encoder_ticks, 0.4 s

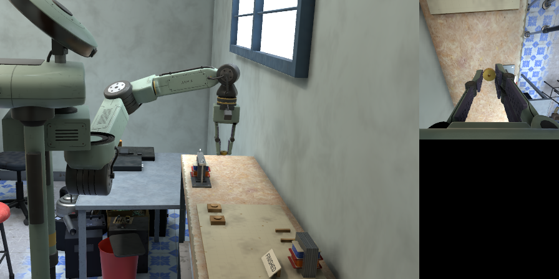R joints -76 115 72 95 -118 -104 -103, 658 177 147, 0 0 -100, -97 23 0, 24. Torso joints 560. Base. Camera 201 -1258 531, 27 94 -23, 96 -26 5
1180,3359,2870,3132,707,869,875,24,560,0,0,2048

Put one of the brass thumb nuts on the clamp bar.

1113,3335,2858,3043,756,817,633,21,560,0,0,2048
